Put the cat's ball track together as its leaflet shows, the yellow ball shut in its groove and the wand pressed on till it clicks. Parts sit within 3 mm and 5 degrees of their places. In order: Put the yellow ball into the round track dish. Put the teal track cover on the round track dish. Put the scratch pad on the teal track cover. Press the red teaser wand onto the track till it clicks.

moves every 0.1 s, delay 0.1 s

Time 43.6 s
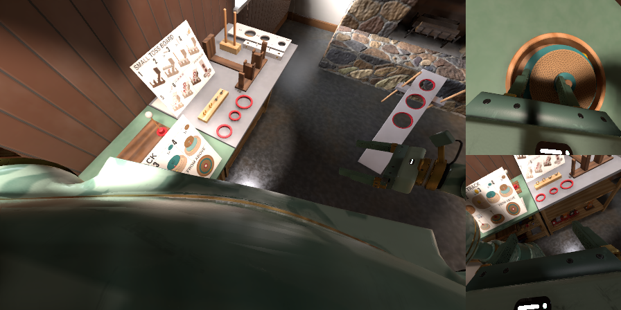C566 R582601293437558552568507573110e616574192 L354661174447585502503499600054e374565226

L499483512
L496484527500502500500
L495490542501506501500
L495496552502510501500
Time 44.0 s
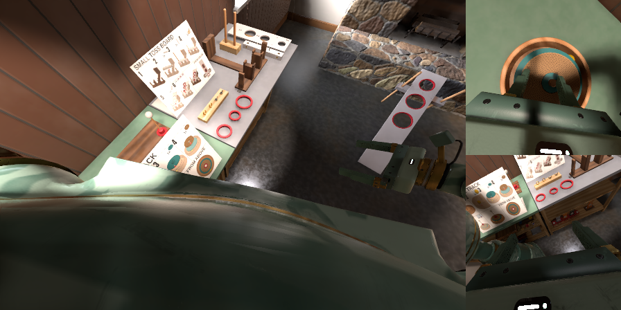C566 R582601293437558552568507573110e616575192 L353654185447584504507499600054e369559234

L496499555502513502500
L497501556503516503500
L499502555504518503500
L501502554504519503500
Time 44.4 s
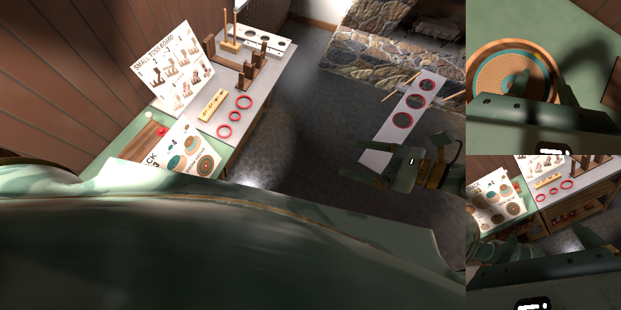C566 R582601293437558552568507573110e616574192 L352655209446582520529496596054e366555244

L502503554504518503500
L503504555504518503500
L505504555503518503500
L506503556503519503500
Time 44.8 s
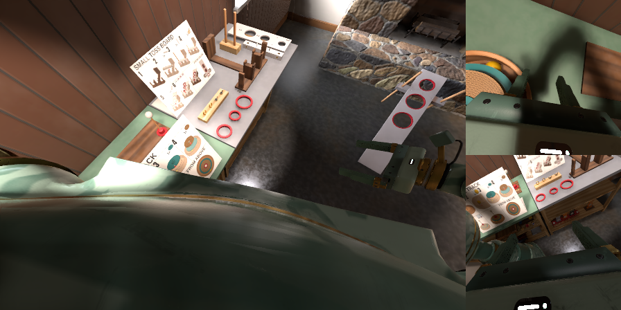C566 R582601293437558552568507573110e616574192 L353656232451578538554494584054e365553250

L508503555504518503500
L510504556504518503500
L511505556503518503500
L512504556503518503500
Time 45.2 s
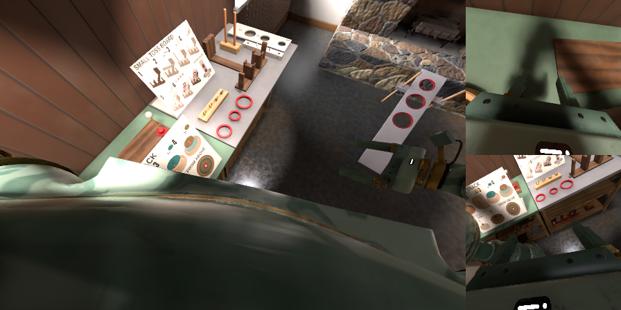C566 R582601293437558552568507573110e616575192 L357658257460574554575493566054e365552256

L514504555503517503500
L516504554503517502500
L517503554503516502500
L518503554503516503500
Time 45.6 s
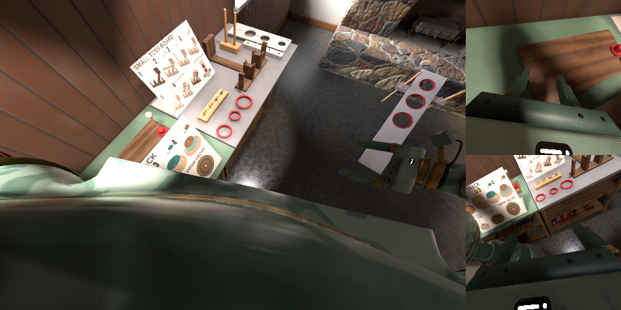C566 R582601293437558552568507573110e616574192 L364660281472570566589494544054e365552260

L519504552503516502500e503504512
L521504552503515502500
L522503552503515502500
L524504550502515502500
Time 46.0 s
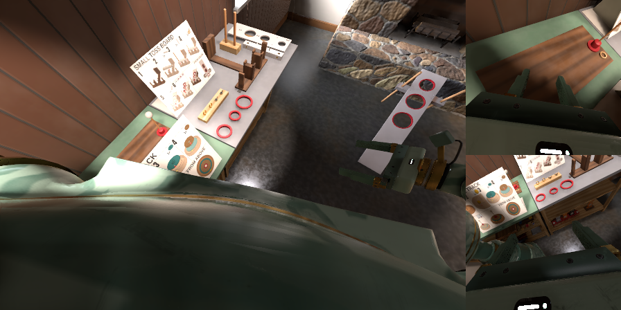C566 R582602293437558552568507573110e616575192 L373662303486566574597496522054e367555264

L524503550502514502500
L526503550502513502500
L527504548502511502500
L527504547502509501500
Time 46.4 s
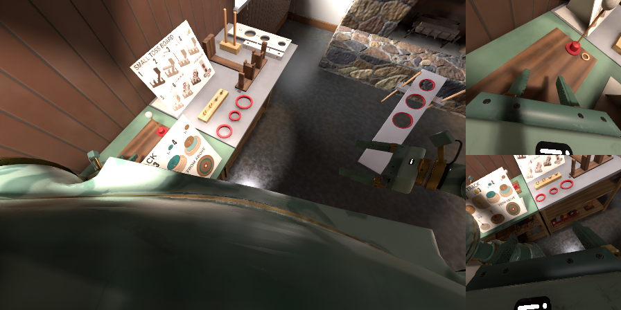C566 R582602293437558552568507573110e616575192 L384664325499563578600499503054e370560268

L528504547501507501500
L529504546501506501500
L530504545
L528505542500502500500
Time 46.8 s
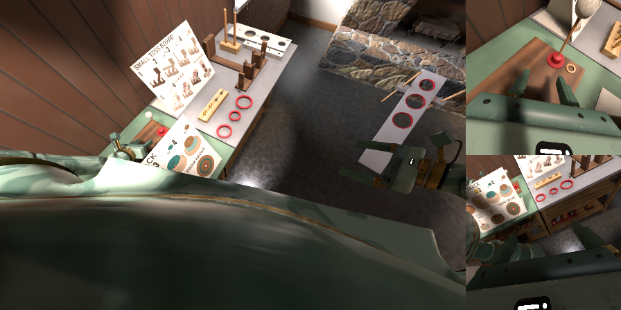C566 R582602293437558552568507573110e616575192 L397666345505561579600500494054e375568274

L522506533
L513507522500501500500
L506505511
hold
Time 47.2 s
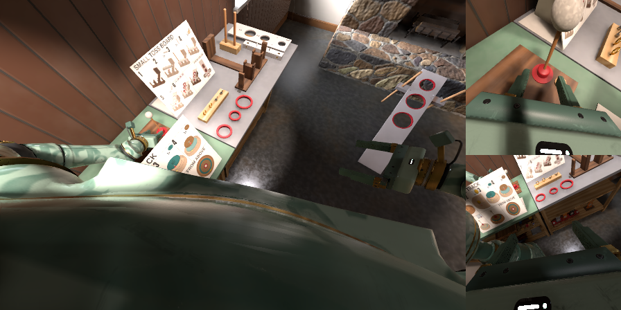C566 R582602293437558552568507573110e616574192 L404669356506561579600500492054e381574278

hold
hold
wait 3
L500504504
L501509509
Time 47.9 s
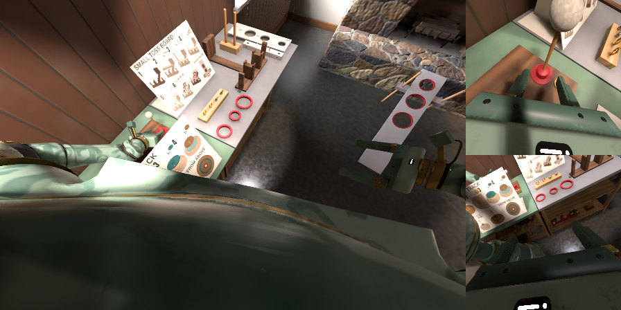C566 R582602293437558552568507573110e616575192 L404669356506561579600500492054e381575279

L502515514
L501518517e520517512
L501516515
L501512511
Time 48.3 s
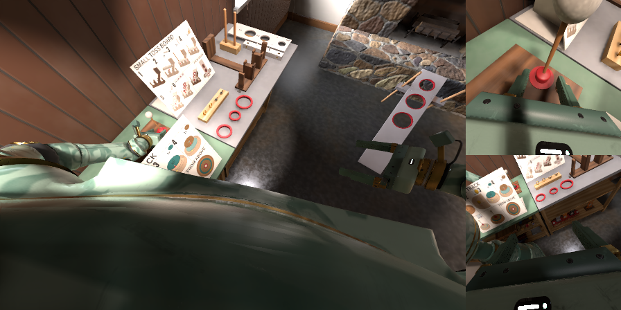C566 R582601293437558552568507573110e616574192 L404676363506561579600500492054e389581283

L500506505
hold
hold
L500500500500500500460
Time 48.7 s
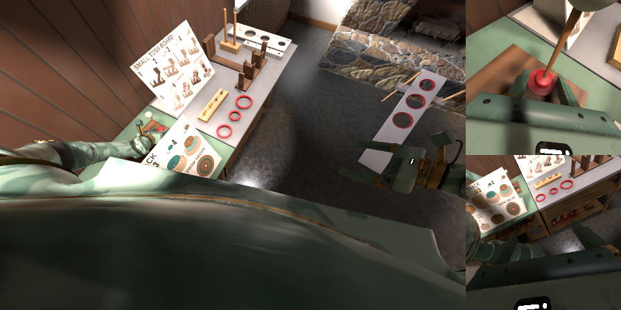C566 R582601293437558552568507573110e616574192 L405678365506561579600500492054e391583284

L500500500500500500460
L500500500500500500460
L500500500500500500490
L500500500500500500490
L500499500500500500490
hold
